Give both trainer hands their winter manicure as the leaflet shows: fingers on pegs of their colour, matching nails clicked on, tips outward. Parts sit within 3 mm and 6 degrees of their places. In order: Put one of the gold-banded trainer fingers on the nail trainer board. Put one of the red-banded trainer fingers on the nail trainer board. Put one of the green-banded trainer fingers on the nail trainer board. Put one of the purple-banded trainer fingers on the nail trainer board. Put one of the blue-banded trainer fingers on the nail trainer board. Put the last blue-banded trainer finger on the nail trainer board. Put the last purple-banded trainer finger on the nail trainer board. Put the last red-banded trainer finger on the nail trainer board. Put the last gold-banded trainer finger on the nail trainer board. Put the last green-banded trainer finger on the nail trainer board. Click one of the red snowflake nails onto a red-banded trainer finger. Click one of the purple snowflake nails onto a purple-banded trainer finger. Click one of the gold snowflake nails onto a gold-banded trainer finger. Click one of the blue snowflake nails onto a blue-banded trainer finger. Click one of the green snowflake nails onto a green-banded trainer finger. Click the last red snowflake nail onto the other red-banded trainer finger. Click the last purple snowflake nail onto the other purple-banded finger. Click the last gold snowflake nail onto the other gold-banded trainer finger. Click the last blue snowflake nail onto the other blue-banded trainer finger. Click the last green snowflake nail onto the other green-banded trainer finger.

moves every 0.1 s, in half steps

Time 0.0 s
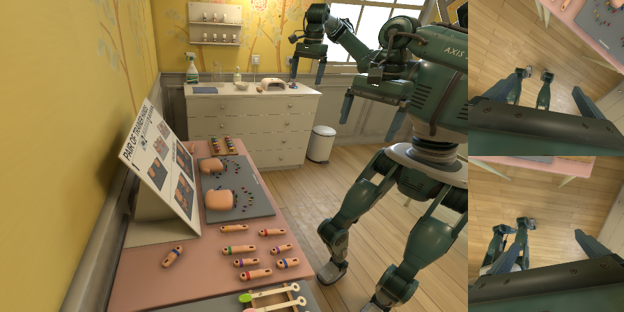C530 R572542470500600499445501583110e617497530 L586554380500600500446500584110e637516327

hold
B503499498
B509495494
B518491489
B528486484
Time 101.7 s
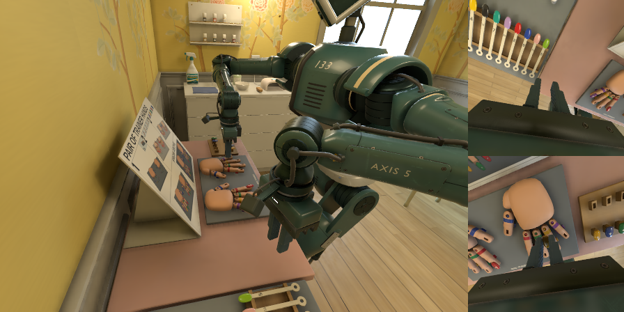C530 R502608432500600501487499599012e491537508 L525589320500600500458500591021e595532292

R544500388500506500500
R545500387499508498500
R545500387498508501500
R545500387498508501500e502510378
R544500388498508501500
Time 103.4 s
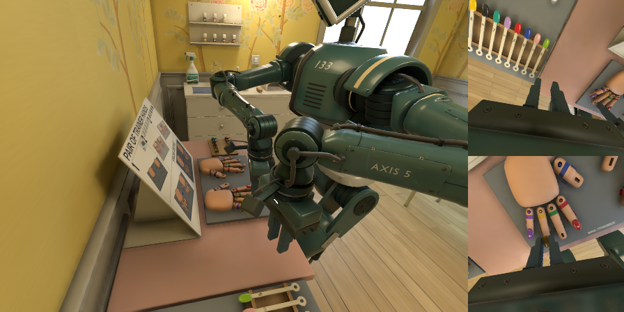C530 R523608381500600500499500600012e493545450 L525590320500600500458500591021e596532292

hold
hold
R508512499
R515522500500502500500
R513524499
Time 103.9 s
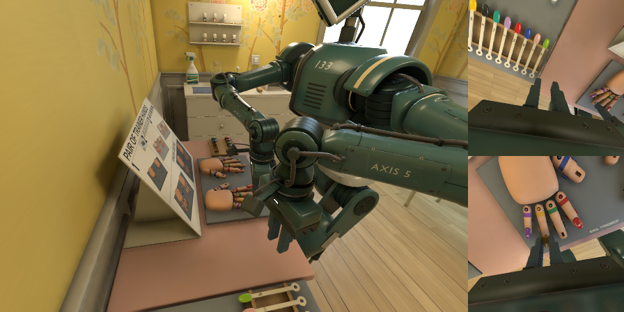C530 R525611381500600500500500600012e494546449 L525590320500600500458500591021e596532292

R504522500e503504497
R500518500
R498516501
R500518500
R500518500
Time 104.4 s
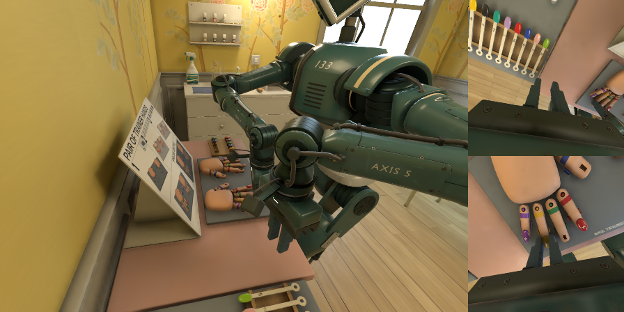C530 R525615381500600500500500600012e494548449 L525589320500600500458500591021e596532292

R498516501
R498514501
R498504501
R498494501
R498492501
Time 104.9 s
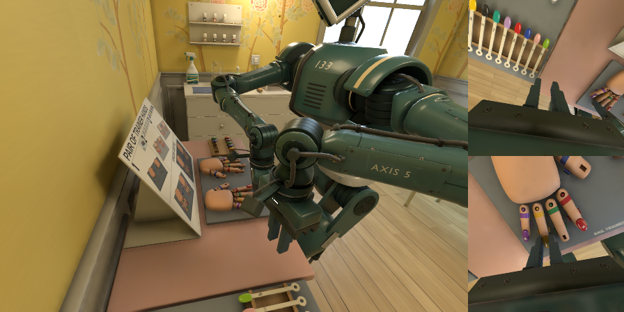C530 R525615381500600500500500600012e494548449 L525590320500600500458500591021e596532292

hold
hold
hold
R500496500
R500492500
hold
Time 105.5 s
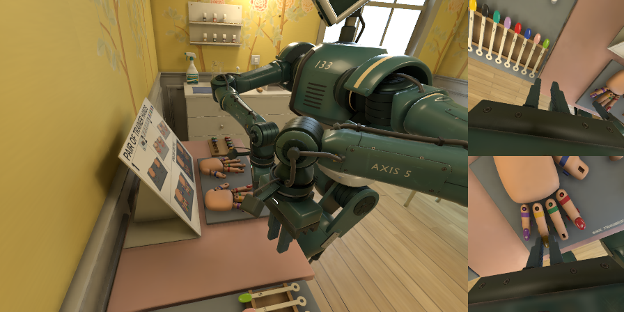C530 R525613381500600500500500600012e494547449 L525589320500600500458500591021e596532292

hold
hold
R498510501
R498518501
R498516501
R500506500500500500510
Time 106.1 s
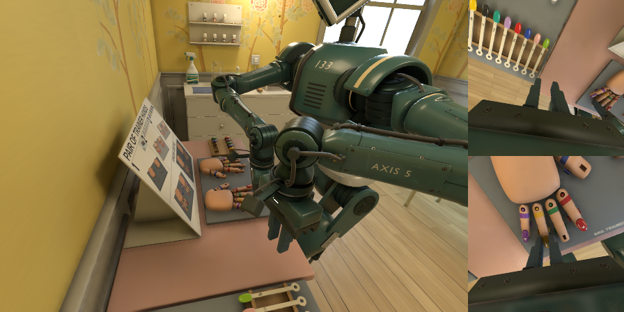C530 R525615381500600500500500600012e494548449 L525589320500600500458500591021e596532292

R500504500500500500507
hold
hold
R500496500
R498476501
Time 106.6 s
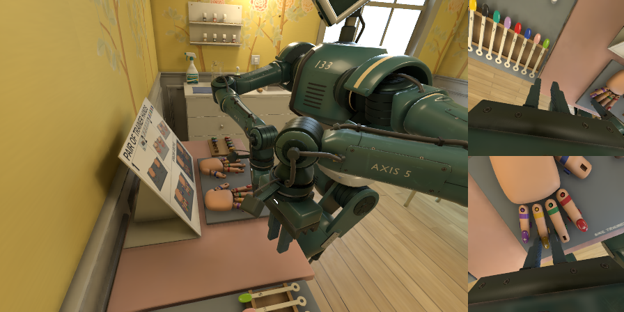C530 R525615381500600500500500600019e494548449 L525590320500600500458500591021e596532292

R495458509
R480460544502496499500
R463474583502494499500e465474582
R449488606500494500500e464474609
R448496614500494500500
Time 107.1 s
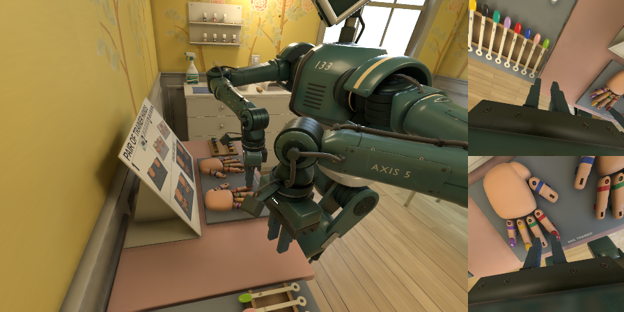C530 R518608396500600500497500600019e488542465 L525590320500600500458500591021e596532292

R449500615502492499500
R449502615502492499500
R446502614502492499500
R446500614502492499500
R449500615500492500500e530476625
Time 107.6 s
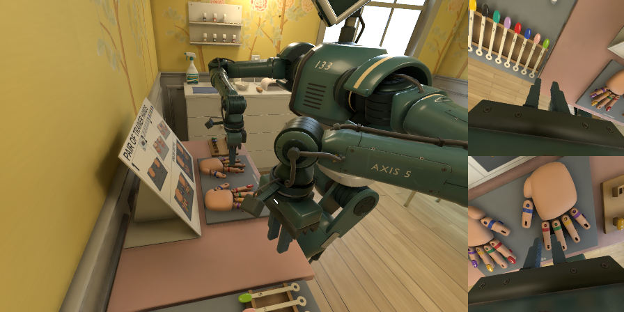C530 R505608423500600500490500600019e488539499 L525590320500600500458500591021e596532292

R449500615500494500500
R448500614502494499500
R448500614502492499500
R448500614502492499500
R449500615500494500500
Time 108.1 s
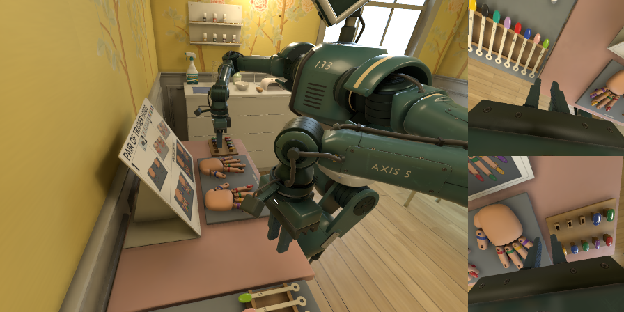C530 R491607454500600500483500599019e503534529 L525590320500600500458500591021e596532292

R448502614500494500500e568488572
R453504605502492499500e559490557
R466516575e537496534
R481526541
R492520517
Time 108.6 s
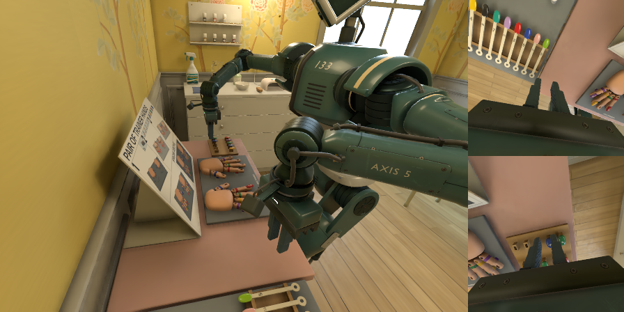C530 R479611480501600500478500598019e515533542 L525589320500600500458500591021e596532292

R497508503501498502500
hold
R502500499500500500500
hold
R500506500
R499514498
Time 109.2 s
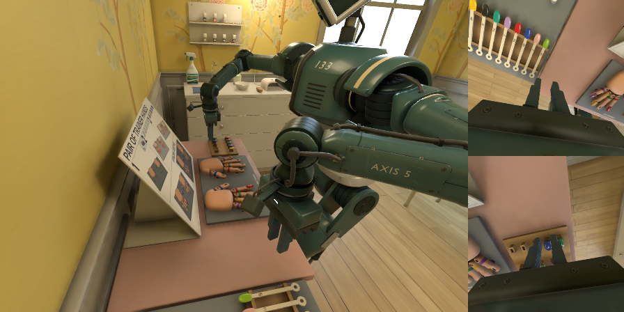C530 R479612480500600500478500597019e515534542 L525590320500600500458500591021e596532292

R502518499
R504516500
R508508503
R514502502
R517500503
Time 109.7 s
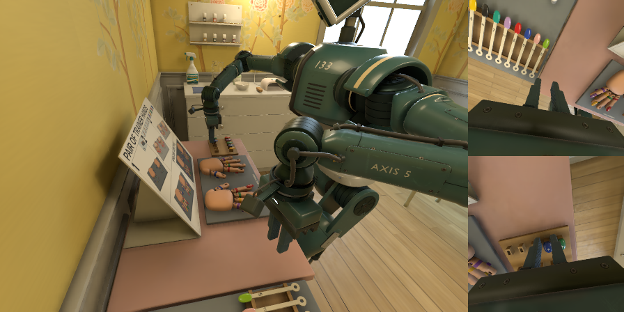C530 R480615480500600500478500597019e516535542 L525590320500600500458500591021e596532292

R517502503
R512502503
R508500503
hold
hold
